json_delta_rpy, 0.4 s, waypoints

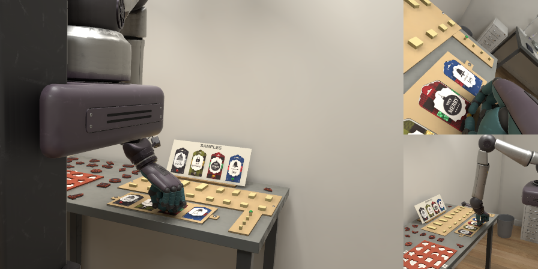R 432 31 0, 0 -1 -100, 1 -100 1, 0, tips 17 35 107, 19 55 108, 6 44 67, -10 42 60, -22 40 54. Base. Camera -393 -373 348, 92 36 -15, 37 -93 6

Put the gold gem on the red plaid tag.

{"arm": {"position": {"x": 0.9, "y": -0.5, "z": -3.8}, "rotation": {"roll": 0.3, "pitch": 0.4, "yaw": 0.0}, "thumb": {"thumb_x": 0.1, "thumb_y": 2.3, "thumb_z": -0.9}, "index": {"index_x": 0.4, "index_y": -2.6, "index_z": -1.3}, "middle": {"middle_x": 0.0, "middle_y": 0.1, "middle_z": 0.7}, "ring": {"ring_x": 0.0, "ring_y": 0.1, "ring_z": 0.0}, "little": {"little_x": 0.2, "little_y": 0.0, "little_z": 0.1}}, "base": {"forward": 0.0, "left": 0.1, "turn_left": 0.0}}
